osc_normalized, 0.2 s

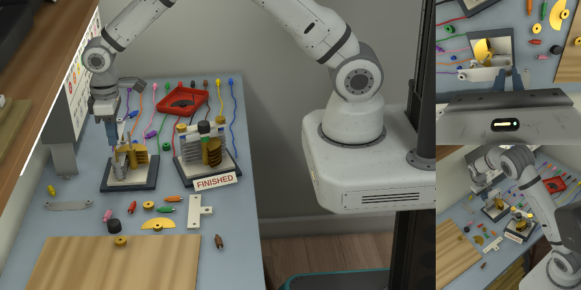R 647 -29 149, 1 0 -100, 3 100 0, 15. Base. Camera 374 1312 924, 1 -85 -52, -100 3 -6

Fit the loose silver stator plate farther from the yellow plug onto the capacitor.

[0.000, 0.000, -0.030, 0.000, 0.000, 0.000, 0.84, 0.000, 0.000, 0.000]
